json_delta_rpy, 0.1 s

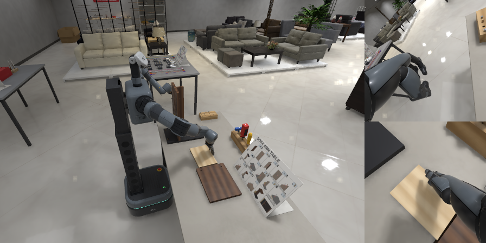R 448 -283 783, -59 17 -79, 80 27 -54, 29, tips 58 103 74, 33 143 96, 6 154 101, -22 145 96. L 444 459 861, -1 0 -100, -83 -56 1, 7, tips 17 -30 107, 25 -63 109, 6 -44 75, -13 -40 67. Base. Camera -7 -1283 1799, 24 80 -56, 96 -30 -1

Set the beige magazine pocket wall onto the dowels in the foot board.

{"right": {"position": {"x": -9.9, "y": 3.0, "z": 0.4}, "rotation": {"roll": -0.1, "pitch": -0.1, "yaw": -0.3}, "grip": 0.29}, "left": {"grip": 0.08}}
